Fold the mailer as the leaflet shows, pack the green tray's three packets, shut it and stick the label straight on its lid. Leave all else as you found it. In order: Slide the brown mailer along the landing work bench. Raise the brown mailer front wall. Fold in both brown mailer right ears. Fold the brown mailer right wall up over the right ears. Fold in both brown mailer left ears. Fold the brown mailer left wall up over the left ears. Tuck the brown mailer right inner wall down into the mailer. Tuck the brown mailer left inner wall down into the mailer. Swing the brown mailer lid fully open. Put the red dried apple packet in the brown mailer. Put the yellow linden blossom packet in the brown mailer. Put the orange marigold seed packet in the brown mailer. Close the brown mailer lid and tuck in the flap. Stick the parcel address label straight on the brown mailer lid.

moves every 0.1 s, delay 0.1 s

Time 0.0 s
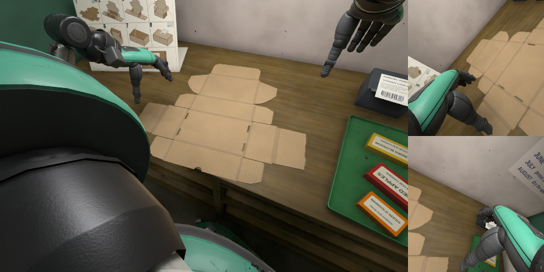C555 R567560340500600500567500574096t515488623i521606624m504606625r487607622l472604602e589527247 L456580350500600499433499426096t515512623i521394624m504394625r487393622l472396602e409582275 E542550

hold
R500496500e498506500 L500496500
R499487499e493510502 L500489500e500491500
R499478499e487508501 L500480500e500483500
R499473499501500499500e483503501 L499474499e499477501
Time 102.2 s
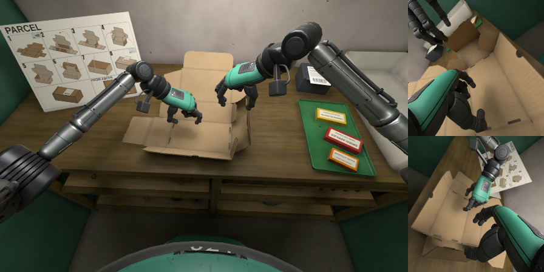C555 R521589344508599508408504539053t515515624i523582625m506584625r490540566l479539559e595565276 L482618349501600501400501497032t516485609i516418617m506456575r490460566l479461560e413575282 E503550

R475500504497517505500t500508500i500489500m500488500 L476500492501494494500t500498500
R476507503497517505500t500501500i500498500m500498500 L476502492501494494500t500494499i500503499m500500499r500500499
R478516503497515504500t501514496i499493498m500493498r500500498l500500498 L476503493501493494500t501487496i501510496m500500497r500500497l500500498
R486528502498510503500t500502500i500497500m500496500r500500499l500499500 L475504494501493494500t500501500i500501500m500501500r501500500l501500500
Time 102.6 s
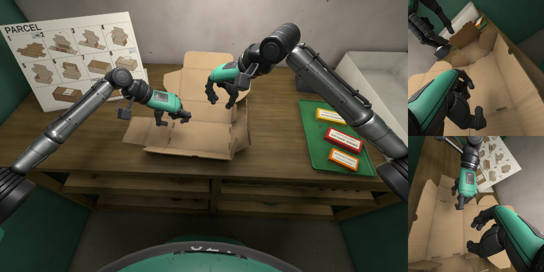C555 R511590345503600502420501560030t515525624i523569625m506571625r490540566l479539559e589568278 L473617346509600502401509489025t516480607i517425608m506456574r490460566l479461560e404576273 E503550

R494534502t500508498i500495499m500495499l500500499 L475504493501493494500i500498501m500500501r500500501
R500536501t501518494i499489498m499490497r500500498l500501498e501509491 L476504493501493494500i499495502l500500501
R500535500t499500500i500499500m500499500r500500501l500500501 L476504493501493494500t500503500
R501535499t501507498i500496499m500495499r500500499l501500500 L477505492501494494500e484495479
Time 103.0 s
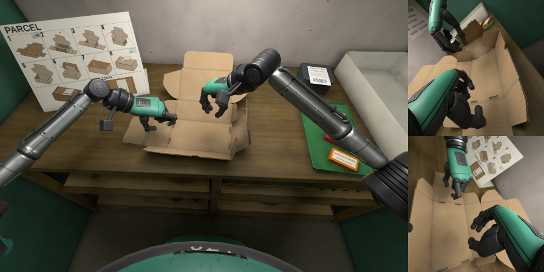C555 R507602346500600500426500567013t516536622i523563624m506564624r490540565l478539558e586573276 L463619343517598505404518479024t516480607i517426607m506456574r490460566l479461560e397576264 E503550

R500533499500500500500t499486504i501507501m500505502r500500502l500500502 L478506490500494495500
R500533500i501505502l500500501 L483510487500495496500
R500532500i501505502m500504502l500500501 L490513485
R500530500 L495513486
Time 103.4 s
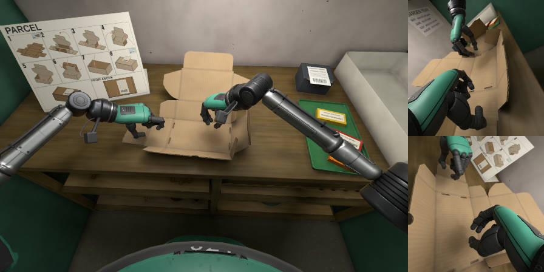C555 R507616346500600500426500567018t515531623i524565625m506565624r490540566l478539559e586576273 L455621340524597508408525471025t516481606i516426608m506456574r490460566l478461560e391574255 E503550

R500526500 L498510489
R500520500 L500506493500500500500
R500515500
R500510500
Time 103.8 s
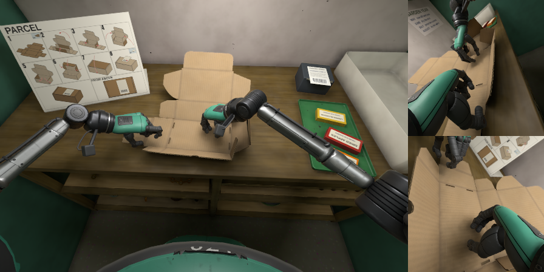C555 R507627346500600500426500567024t515527624i524566626m506566626r490540566l479539560e584579271 L453625335524597508408526471025t517481606i516426608m506456574r490460566l478461560e389574250 E503550

R500510499
hold
R501510499
Ri500502500
